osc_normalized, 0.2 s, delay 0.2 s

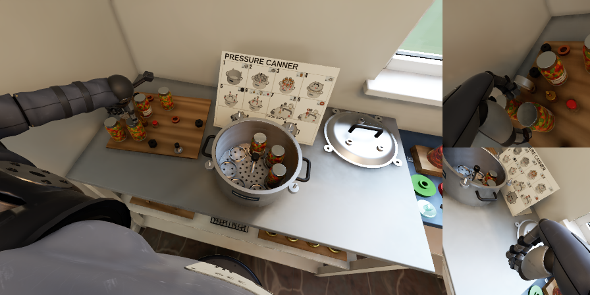R 449 -350 284, -1 1 -100, 64 76 0, 0, tips 14 42 123, 23 49 125, 6 50 125, -10 42 60, -21 40 54. L 445 560 139, 0 0 -100, -31 -95 1, 59, tips 15 -10 125, 24 -83 126, 7 -84 125, -10 -40 66, -21 -39 59. Base. Head 25 57. Camera 114 30 724, 50 23 -84, 43 -91 0

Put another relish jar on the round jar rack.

[0.000, 0.000, 0.000, 0.000, 0.000, 0.000, 1.00, 0.000, 0.000, 0.000, 0.000, 0.000, 0.000, 0.000, 0.000, 0.000, 0.000, 0.000, 0.000, 0.000, 0.000, 0.000, 0.004, 0.008, -0.101, 0.000, 0.000, 0.000, -0.23, 0.000, 0.000, 0.000, 0.000, 0.000, 0.000, 0.000, 0.000, 0.000, 0.000, 0.000, 0.000, 0.000, 0.000, 0.000, 0.000, 0.000, 0.000, 0.000, 0.000]
